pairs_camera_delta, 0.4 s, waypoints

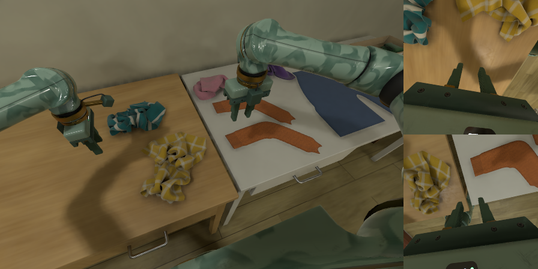R 117 -59 526, 0 61 79, 94 -26 20, 35. L -314 31 531, 0 62 78, 35 73 -58, 36. Base. Head -20 52. Camera 1399, 0 -61 -79

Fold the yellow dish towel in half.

R: position x=+0 y=+0 z=+0 | L: position x=+46 y=-10 z=+59 rotation rx=+0.0 ry=+16.6 rz=+21.1 | base forward=+0 left=+0 turn_left=+0.0
